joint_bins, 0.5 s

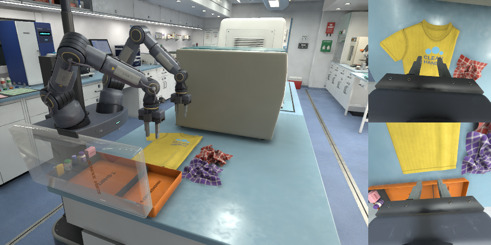R joints 5 47 29 93 -47 60 -43, 495 -99 162, 0 1 -100, 100 -1 0, 40. L joints -26 42 -39 95 7 47 80, 496 234 161, 0 0 -100, 100 0 0, 40. Torso joints 596. Base. Camera 989 -946 579, -35 87 -34, 93 38 2

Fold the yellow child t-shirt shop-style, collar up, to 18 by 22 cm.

128 126 128 131 128 127 130 92 126 126 127 132 127 126 129 92 128 128 128 128
